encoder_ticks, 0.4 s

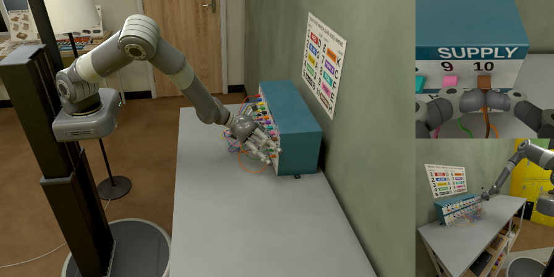R joints 38 55 36 114 20 -46 67, 762 -72 155, 85 -4 -53, -7 -100 -4, 0, tips 0 -12 157, 30 110 168, 0 9 160, -30 117 164. Torso joints 890. Base. Camera 477 -1133 893, 3 83 -55, 100 -7 -5
2483,2671,2456,3350,2276,1526,2816,0,0,-12,157,30,110,168,0,9,160,-30,117,164,890,0,0,2048

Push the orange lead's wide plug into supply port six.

2484,2669,2457,3358,2280,1515,2819,5,0,-16,157,30,119,162,0,14,160,-30,122,160,890,0,0,2048
